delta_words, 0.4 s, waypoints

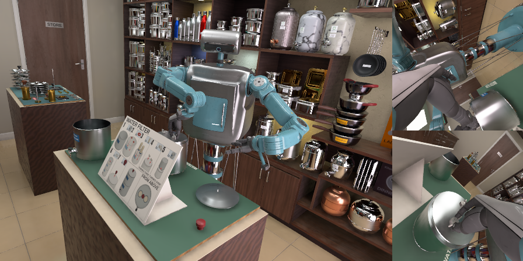R -64 433 1111, 1 100 -1, -66 2 75, 3, tips 14 41 125, 17 73 125, 7 45 63. L 187 438 1033, -87 37 31, -35 -3 -94, 71, tips 16 12 123, 15 -105 124, 6 -44 74. Base. Camera 632, 2 34 94, 100 -7 0

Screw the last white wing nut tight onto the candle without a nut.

R left 2 down 3 away 4 tipaway 1 cw 51 close 3t505520492i500495499m500499501 L left 1 away 1 tipaway 0 open 1t499500500i500499500m500500500 B500500500
